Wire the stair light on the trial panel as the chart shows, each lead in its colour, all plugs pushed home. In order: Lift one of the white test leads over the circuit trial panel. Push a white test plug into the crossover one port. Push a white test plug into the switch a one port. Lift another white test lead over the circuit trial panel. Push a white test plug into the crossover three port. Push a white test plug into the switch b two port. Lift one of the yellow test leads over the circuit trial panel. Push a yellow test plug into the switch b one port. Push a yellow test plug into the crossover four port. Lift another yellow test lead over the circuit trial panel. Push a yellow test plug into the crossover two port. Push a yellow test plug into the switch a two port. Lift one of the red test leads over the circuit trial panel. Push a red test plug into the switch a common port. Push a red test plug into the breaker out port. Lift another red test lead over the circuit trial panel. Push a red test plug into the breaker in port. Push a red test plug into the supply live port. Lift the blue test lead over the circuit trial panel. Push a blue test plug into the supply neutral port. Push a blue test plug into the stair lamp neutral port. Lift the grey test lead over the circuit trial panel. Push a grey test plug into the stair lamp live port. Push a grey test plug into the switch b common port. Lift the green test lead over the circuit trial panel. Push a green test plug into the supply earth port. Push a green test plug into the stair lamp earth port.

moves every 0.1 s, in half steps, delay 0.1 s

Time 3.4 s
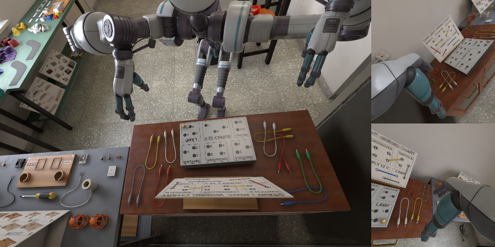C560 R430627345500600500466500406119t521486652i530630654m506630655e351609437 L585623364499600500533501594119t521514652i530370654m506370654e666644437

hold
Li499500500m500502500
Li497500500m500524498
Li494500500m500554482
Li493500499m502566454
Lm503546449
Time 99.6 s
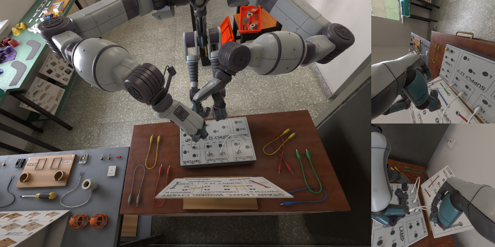C560 R482638311500600499578499437000t524549634i528565636m509556578e369581393 L498647328506568427597479488028t524475633i525409635m509445593e621632398

L466536483498476504500t500495500i500505500
L469538473498474502500i500505500
L475534465498476502500t500497500i500505500
L485526466498486502500t500498500i500505500
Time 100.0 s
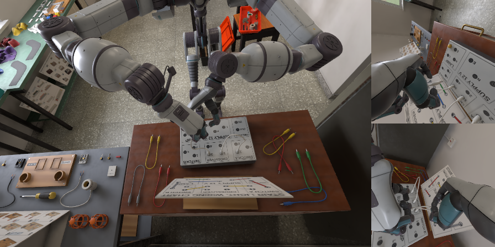C560 R482638311500600499578499437000t524549634i528565636m509556578e369581393 L492654324516568428598481504019t524470633i525415635m509445593e613639394

L497516470t500497500i500505500
L504504482t500497500i501505500e502494498
L502500494t500497500i501505500
Lt500497500i501505500
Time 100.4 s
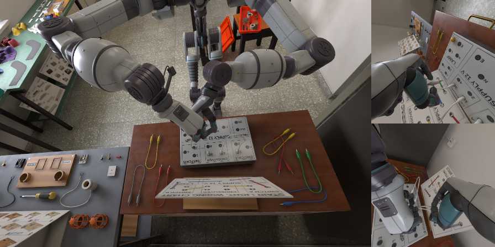C560 R482638311500600499578499437000t524549634i528565636m509556578e369581393 L491658318520568429598482510013t524467634i526421635m509445593e609641393

Lt500496500i500505500
Li500505500
Lt500496499i500505500
Lt500496499i501505500
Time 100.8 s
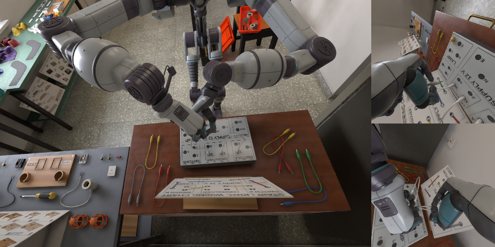C560 R482638311500600499578499437000t524549634i528565636m509556578e369581393 L491658318520567429598482510005t524462634i527428635m509445593e609640393

Lt500496500i501505500
Lt500498499i500502499
Lt501491496i501509495m500501497
Lt502484493i503514492m500501496
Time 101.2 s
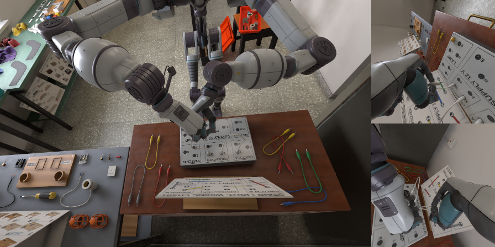C560 R482638311500600499578499437000t524549634i528565636m509556578e369581393 L491658318519567429598482510001t524460634i527432636m509445593e609640393

Lt502483492i503516491
Lm500500496
Lm500500496
Lt503483492m500500496
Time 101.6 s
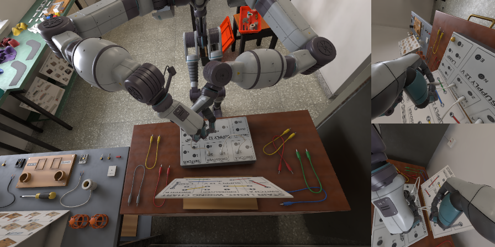C560 R482638311500600499578499437000t524549634i528565636m509556578e369581393 L491658318519567429598482510000t523458633i529433635m509446588e609640393

Lm500500496
hold
Rt502511493i502491493m500499503 Lm500500496
Rt501499497i500503498m500498509
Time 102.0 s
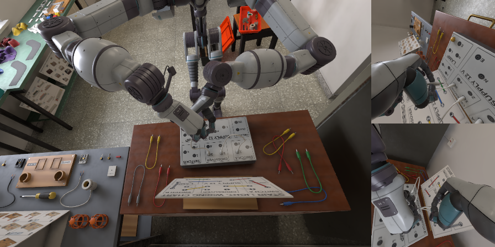C560 R482638311500600499578499437000t524549634i528565636m509556578e369581393 L491658318519567429598482510000t523458633i529433635m509446583e609640393

Rt501490499i499512499m500499509
Rt500488500i498513500m499500508 Lm500499498
Rt500490501m499500507
Rt500496500
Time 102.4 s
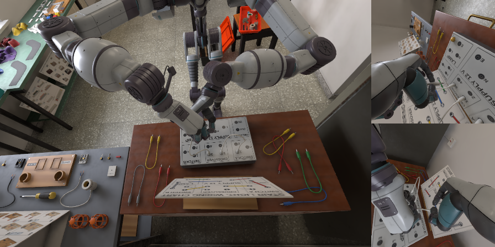C560 R482638311500600499578499437002t524542633i527575635m509554588e369581393 L491658318519567429598482510000t523458633i529433635m509446580e609640393

hold
hold
R500502500i500499500 L500502500
R500498500 L500502500500500502500
R500480500 L492506500496500506500
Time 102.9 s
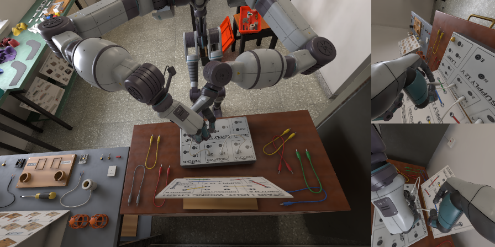C560 R482638311500600499578499437008t524538633i526579635m508554593e369581393 L491658318519567429598482510000t523458633i529433635m509445579e609641393

R496458500 L484510498490500512500
R480442502e490474514 L476518495486498520500
R460438501 L472524495481498524500
R436452499 L468526495477498525500
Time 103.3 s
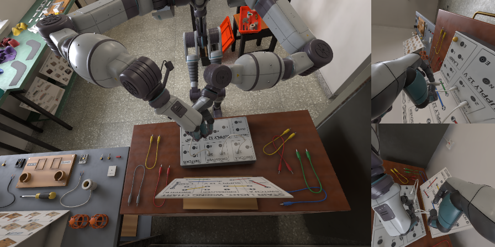C560 R481631311500600499578499438008t524538633i526578635m508554593e368579394 L488660317515565425599490511000t523458633i529433635m509445579e609646395

R418474498 L466528497477500526500
R410486496e457506541 L464530495477500526500
R414486496e461502541 L466532493477500524500e489548530
R432486498e471502531 L476540497484500518500e481570546
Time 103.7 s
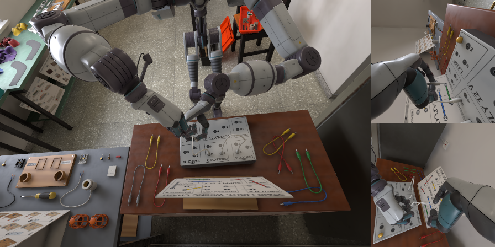C560 R466624311501600499578499437008t524538633i526578635m508554593e360578401 L481665315505555417599510512000t523458633i529433635m509445579e607660403

R452490499e480502522 L488542500488500512500e481568548
R478498500 L494546504e487550538
L498526498e496520518
L500516500
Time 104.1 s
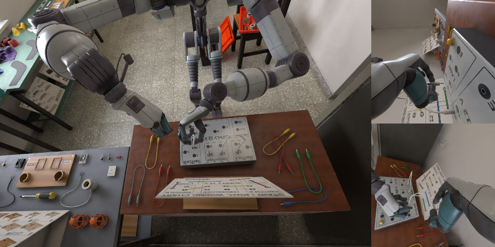C560 R455621310501600499578499437008t524538633i526578635m508554593e355579407 L477673315501548413597520512000t523458633i529433635m509445579e604671411

R500502500
hold
hold
hold
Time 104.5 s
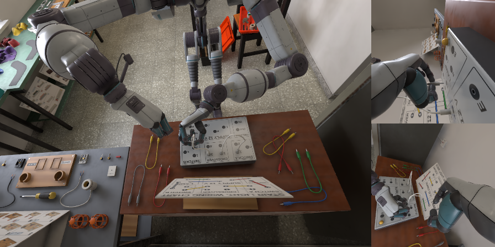C560 R455621310501600499578499437008t524538633i526578635m508554593e355578406 L477675315500548412597520511000t523458633i529433635m509445579e604672412

hold
L498504498
L496506496
L498508498
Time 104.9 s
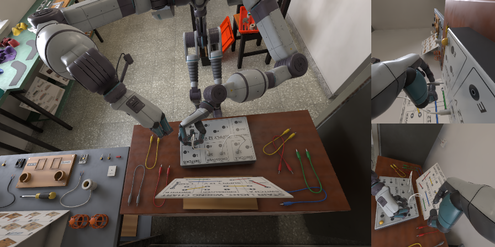C560 R455621310500600499578499437008t524538633i526578635m508554593e355578406 L477675315500548412597520511000t523458633i529433635m509445579e604673412

L500510498
L500510500
L500510500
hold
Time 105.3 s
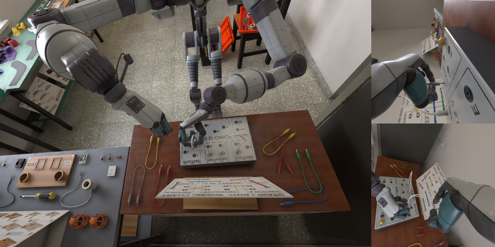C560 R455621310500600499578499437008t524538633i526578635m508554593e355578406 L477677314501548412597520511000t523458633i529433635m509445579e603673413

hold
hold
L502508500498500504500
L504516500496502508500
L506522500498506508500
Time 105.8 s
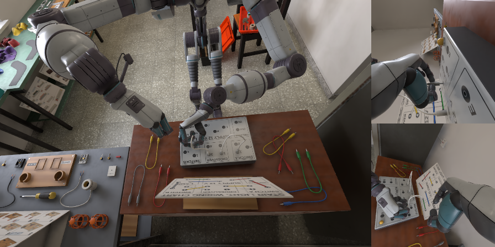C560 R455621310500600499578499437008t524538633i526578635m508554593e355578406 L477678314500548412597521511000t522458633i529433635m509445579e603674414

L506522498498512506500
L504520498500522504500
L506522496500526502500
L506522494502510502500
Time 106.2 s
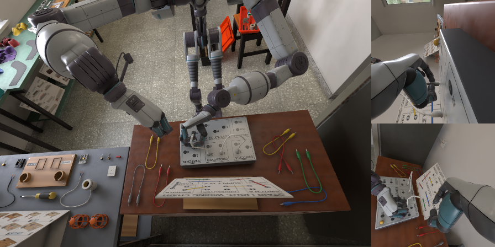C560 R455621311500600499578499437008t524538633i526578635m508554593e355578406 L477680315490546412597526502000t521457632i529433635m509445579e608673415

L504522496502490502500
L500518498500478502500
L502518496500476500500
L502518496
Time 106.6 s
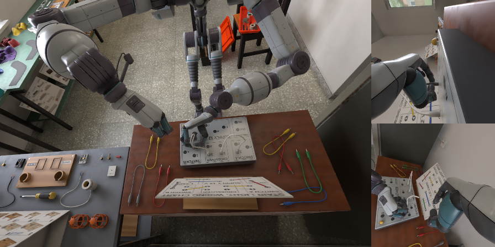C560 R455621311500600499578499437008t524538633i526578635m508554593e355578406 L477681315491546412596528504000t520457632i529433635m509445579e607675417

hold
hold
hold
L502508498t505489495i501511494m500499500
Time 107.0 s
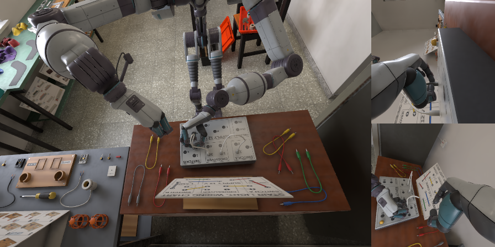C560 R455621311500600499578499437008t524538633i526578635m508554593e355578406 L478681315496546411596528510000t520457632i529433634m509445579e603679419

L500500500500500500500t502496498i500504498m500499500
L500500500t500500499i500501500m500501500
L500498504t500500499i500499500m500501500
L502488522t500500499
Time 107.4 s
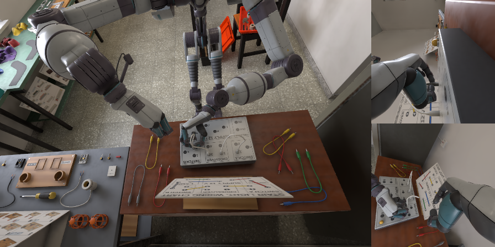C560 R455622310500600499578499437008t524538633i526578635m508554593e355578406 L477681315496546411596528510000t519458632i529433635m509444579e603679419

L505476546t501500500i500499500
L510462570502496502500t500503500i500498499
L518456582504492504500t502506501i499491500m500501506
L534468575510484510500t503505501i498491500m500500507e513524544
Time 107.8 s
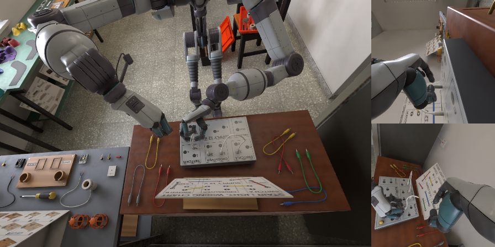C560 R455621310501600499578499437008t524538633i526578635m508554593e355578406 L478676323496547412595528511001t520459632i529431635m509445579e605680423

L547486559516476514500t503502501m500499509
L553498547518470516500t503499501m500500508
L555502539518468516500
L555504533518468516500m500500503
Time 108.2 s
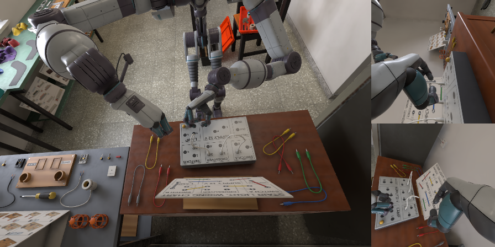C560 R455621310501600499578499437008t524538633i526578635m508554593e355579406 L487673337504555416590535527009t523463633i527422635m509445589e607687433

L557504527518468514500
L558504521518470514500m500500501
L558506515518470514500
L558506509518468516500e489518532
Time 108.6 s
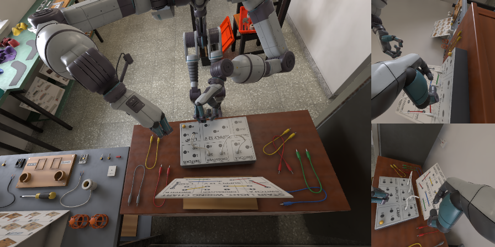C560 R455621310501600499578499437008t524538633i526578635m508554593e355579406 L499674344513566426577540549008t524462634i527422635m509446592e606693444

L558504505518468516500
L558504501518468514500
L558506497518468514500
L558504493518468516500
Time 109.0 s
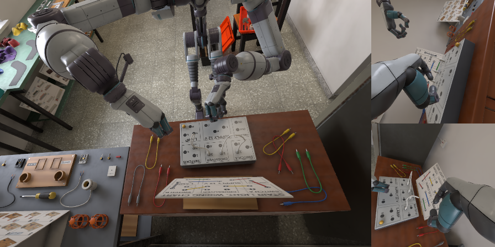C560 R455621310501600499578499437008t524538633i526578635m508554593e355578406 L511675346519577438560541569008t524462634i527422635m509446593e604696450

L558504489518470516500
L558506487518470514500
L558506483518470514500e486506496
L560504481518470516500e486504490
